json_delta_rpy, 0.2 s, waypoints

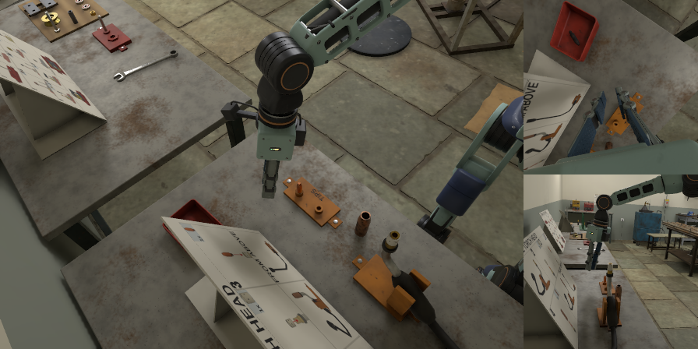R 535 -434 92, 15 -6 -99, -76 -64 -8, 25. Camera 812 -141 699, -38 -43 -82, -66 75 -8

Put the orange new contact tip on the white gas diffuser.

{"arm": {"position": {"x": -37.5, "y": 22.3, "z": 0.1}, "rotation": {"roll": 3.2, "pitch": 5.8, "yaw": -0.8}}}
